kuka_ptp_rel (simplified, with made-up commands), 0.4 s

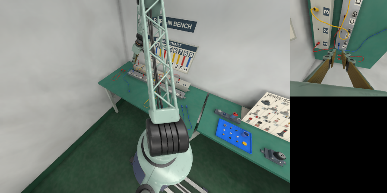R joints 49 51 85 32 33 -78, 745 -669 998, 38 0 -93, -6 100 -2, 26. Torso joints 224. Base. Camera 23 147 1648, 36 -52 -78, -82 -57 0

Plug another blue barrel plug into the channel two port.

PTP_REL {A1 -4.16, A2 -2.09, A3 -5.39, A4 -21.55, A5 11.67, A6 29.31}
